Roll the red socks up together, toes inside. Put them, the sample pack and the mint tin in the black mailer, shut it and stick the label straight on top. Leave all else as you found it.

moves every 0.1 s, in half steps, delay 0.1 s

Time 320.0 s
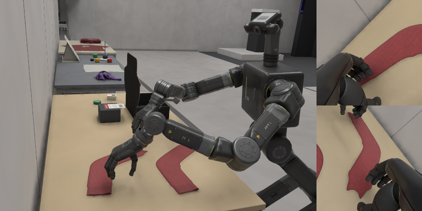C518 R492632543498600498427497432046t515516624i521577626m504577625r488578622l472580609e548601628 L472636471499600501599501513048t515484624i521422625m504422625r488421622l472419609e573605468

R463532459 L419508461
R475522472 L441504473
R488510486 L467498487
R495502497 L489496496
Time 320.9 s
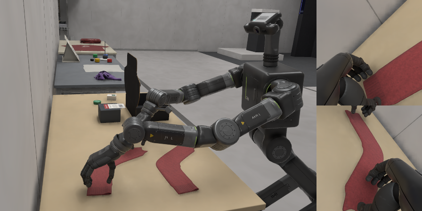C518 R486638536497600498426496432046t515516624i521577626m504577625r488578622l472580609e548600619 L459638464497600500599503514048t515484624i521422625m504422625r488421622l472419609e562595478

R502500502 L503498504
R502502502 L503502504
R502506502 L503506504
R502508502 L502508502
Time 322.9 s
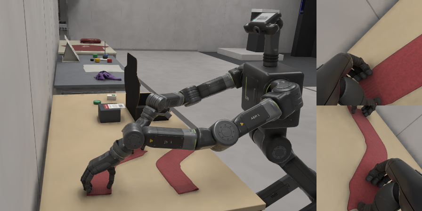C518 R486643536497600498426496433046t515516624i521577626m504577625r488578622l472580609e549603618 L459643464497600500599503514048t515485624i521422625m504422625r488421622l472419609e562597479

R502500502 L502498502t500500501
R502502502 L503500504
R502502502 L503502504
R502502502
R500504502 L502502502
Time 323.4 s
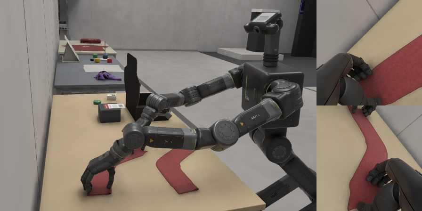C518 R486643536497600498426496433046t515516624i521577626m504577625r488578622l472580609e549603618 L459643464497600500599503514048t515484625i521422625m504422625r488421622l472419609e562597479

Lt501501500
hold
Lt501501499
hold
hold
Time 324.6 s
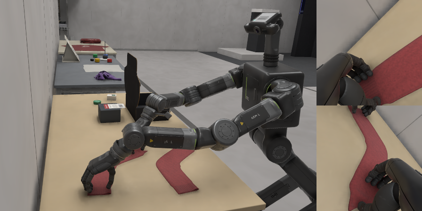C518 R486644536497600498426497432040t515518624i521573626m504574625r488574622l472576609e549603618 L459643464497600500599503514042t515483624i521425625m504426625r488424622l472423609e561597479

Rt500504500i500494500m500495500r500495500l500495500 Lt500496500i500505500m500505500r500505500l500505500
Rt500504500i500494500m500495500r500495500l500495500 Li500505500m500505500r500505500l500505500
Rt500504500i500494500m500495500r500495500l500495500 Li500505500m500505500r500505500l500505500
Rt500505500i500494500m500495500r500495500l500495500 Lt500496500i500505500m500505500r500505500l500505500
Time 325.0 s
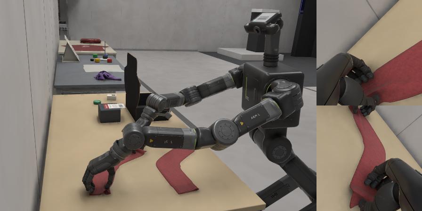C518 R486644536497600498426496432029t515522624i521566626m504568625r488568622l472570609e549603618 L459643464497600500599503514033t515479624i521431625m504432625r488431622l472429609e561597479

Ri500493500m500495500r500495500l500495500 Li500505500m500505500r500505500l500505500
Rt500505500i500493500m500495500r500495500l500495500 Lt500496500i500505500m500505500r500505500l500505500
Rt500505500i500493499m500495500r500495500l500495500 Lt500496500i500505500m500505500r500505500l500505500
Rt500505500i500493499m500495500r500495500l500495500 Li500505500m500505500r500505500l500505500
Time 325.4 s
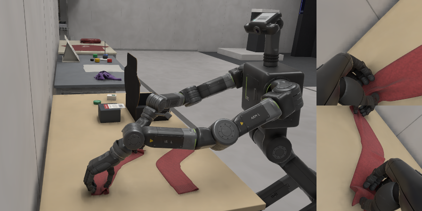C518 R486644536497600498426496432016t515528624i521557626m504561626r488561622l472563609e549603618 L459643464497600500599503514022t515475624i521439625m504439625r488438622l472436609e561597480

Rt500505500i500493500m500494500r500494500l501495500 Lt500496500i500505500m500505500r500505500l500505500
Rt500505500m500494500r500494500l501495500 Lt500496500i500505500m500505500r500505500l500505500
Rt500505500i500494499m500494500r500494500l500495500 Lt500496500i500506500m500505500r500505500l500505500
Rt500505500i500495499m500494500r500494500l500495500 Lt500495500i500506500m500505500r500505500l501505500
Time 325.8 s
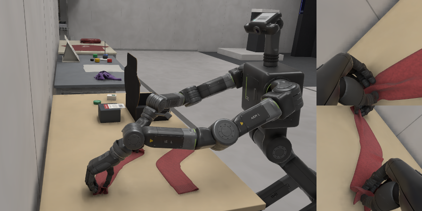C518 R486644536497600498426496432004t515533625i521550626m504554626r488553622l473556609e549603618 L458643464497600500599503514012t515472624i521445626m504445625r488444622l472442609e561597479

Rt500506500m500494500r500494500l500495500 Lt500495500i500506499m500505500r500505500l501505500
Rt500507499m500494499l500495500 Lt500495500i500506499m500505500r500506500l500505500
R501502504t500504499i500499500m500498499l500496500 Lt500495500i500505499m500505500r500506500l500505500
Rt501516495i499492497m500495497 Lt500494500m500504500l500504500
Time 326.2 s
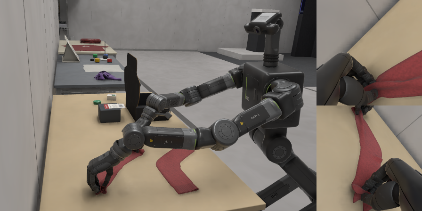C518 R486643536497600498426496432000t515535625i521550626m504550626r488548622l472551609e549603618 L459643464497600500599503514003t515468624i521451625m504450625r487450622l472448609e561597479

Rt503526490i498485494m501493496 Lt500494500
Rt504533485i498482492m501491495 Lt500495499m500501499
Ri497482492 Lt501483495i499508497m500505498
Rm500491496 L504502499t503473489i498514494m501508496
Lt504467485i498517491m501509495
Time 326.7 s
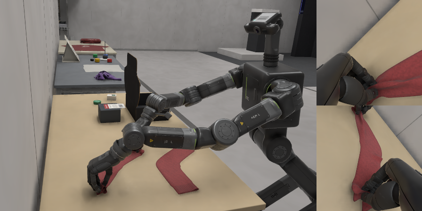C518 R486644536497600498426496432000t515536625i521550625m505549625r488547622l472549609e549603618 L459643464497600500599503514000t515466625i521452625m504452625r488453622l472451609e561597479

Li497517492
Rt504533485
hold
hold
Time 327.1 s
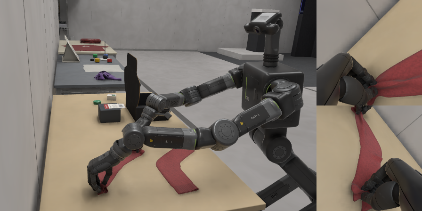C518 R486644536497600498426496432000t515536625i522550625m503547625r488547622l472549609e549603618 L459643464497600500599503514000t515465625i522452625m505453625r488453622l472451609e561597479

R502490500 L505490503
R502478498 L505478505
R499458496e489472496 L505458507
R499446494i497481491e484458499 L506446511
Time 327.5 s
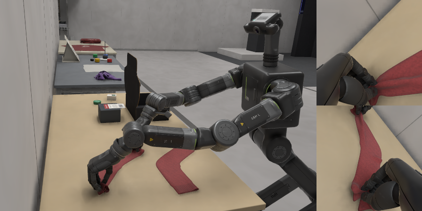C518 R485642536497600498426497433000t515536625i522550625m503547625r488547622l472549609e549603618 L459642465497600500599503514000t515465624i522452625m505453625r488453622l472451609e562597479

R499446496e485458496 L506446511
R502462498e491472493 L506460509
R500478500
L503490504
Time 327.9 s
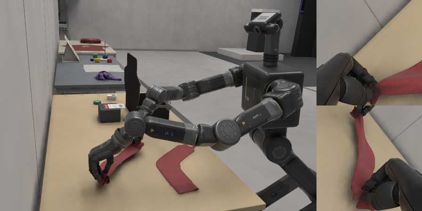C518 R485633534497600498426496433000t515537625i521550626m503547625r488547622l472549609e547595618 L459633466497600500599503514000t515465624i522452625m505453625r488453622l472451609e562595477

R502498502
hold
hold
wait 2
L505496503
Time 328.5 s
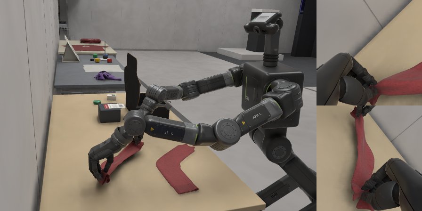C518 R485633534497600498426496433000t515537625i521550626m503547625r488547622l472549609e547595618 L459633466497600500599503514000t515465624i522452625m505453625r488453622l472451609e562595477

L507494505
hold
hold
hold
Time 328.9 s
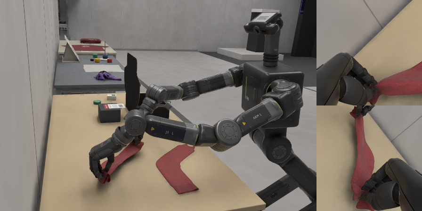C518 R485633534497600498426496433000t515537625i521550626m503547625r488547622l472549609e547595618 L460632466497600500599503514000t515465624i522452625m505453625r488453622l472451609e563596476

R507484505 L509484503
R514468510 L517468505
R525442516 L534442509
R534424521 L547422513
R540412524500498500500 L557410515500498500500
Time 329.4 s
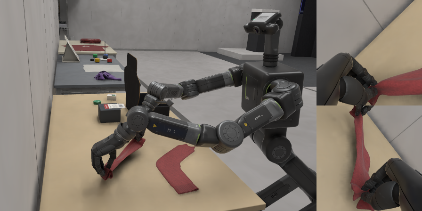C518 R488626536497600498426496433000t515537625i521550626m503547625r488547622l472549609e545593622 L464625467497600500599503514000t515465624i522452625m505453625r488453622l472451609e566596471

R545414527500496498500 L566410518500496502500
R553428528500492498500 L579426521499492504500
R559446529500486498500 L592444527497488509500
R566466532500482500500 L603464534496482511500
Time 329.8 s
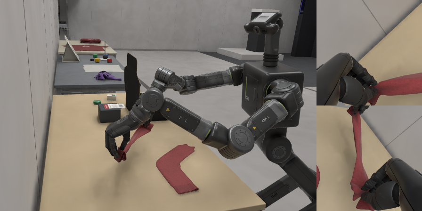C518 R495612540497600497428496431000t515537625i521550626m503547625r488547622l472549609e544590627 L474612470495600499598506516000t515465624i522452625m505453625r488453622l472451609e572597465

R568478531500478500500e502502546 L609474537496478515500
R570490531500478498500 L610486539496476515500e568526458
R565496528502478498500 L603494536498478512500
R557514523502482498500 L586514528497484509500
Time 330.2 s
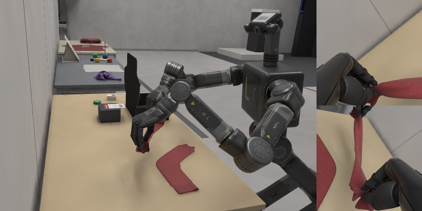C518 R508608546497600497437496422000t515537625i521550626m503547625r488547622l472549609e545590636 L494606476485599495594516529000t515465624i522452625m505453625r488453622l472451609e585604457

R545536517500488498500 L564534520499490506500
R538556510500494498500 L549554512498494502500
R535562504 L540562508
R541560503 L543560505
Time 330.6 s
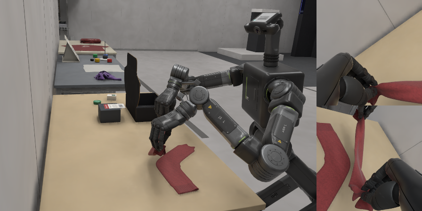C518 R517613549498600497444497417000t515537625i521550626m503547625r488547622l472549609e547596642 L507612480480598492591521536000t515464624i522452625m505453625r488453622l472451609e595608452

R547554504 L549554504
R554548505 L552548506
R552544506 L552546506
R549544504 L549542504
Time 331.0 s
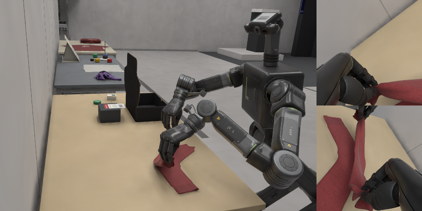C518 R525624549499600497445497417000t515537625i521550626m503547625r488547622l472549609e551603645 L515623480481598492591521537000t515464624i522452625m505453625r488453622l472451609e606610449

R547542502 L547538504
R543542503 L543534503
R539540504 L537528504e540486485
R531538503 L531522503
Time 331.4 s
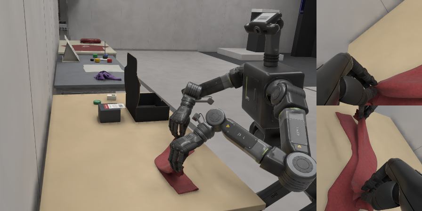C518 R535634550499600497445497417000t515537625i521550626m503547625r488547622l472549609e555610647 L525632481481598492591521537000t515464624i522452625m505453625r488453622l472451609e618609445

R527536504 L527518504
R519528503 L521514503
R514518502 L512508502
R506508501 L506502501
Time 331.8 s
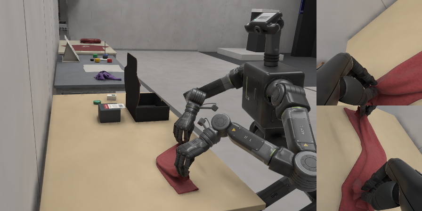C518 R540640550499600497445497417000t515537625i521550626m503547625r488547622l472549609e557614648 L530635481481598492591521537000t515464624i522452625m505453625r488453622l472451609e621608444

R504502501
L502498502
hold
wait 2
L500498502
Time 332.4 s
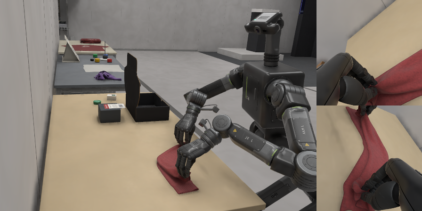C518 R540641550499600497445497417000t515537625i521550626m503547625r488547622l472549609e558614648 L530636481481598492591521537000t515464624i522452625m505453625r488453622l472451609e622607444

hold
hold
L500498502
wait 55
Lt504469486
hold
hold
hold
hold
hold
hold
hold
hold
hold
hold
hold
hold
hold
hold
hold
hold
hold
R504496501
R508492501
R514492500
R516494497
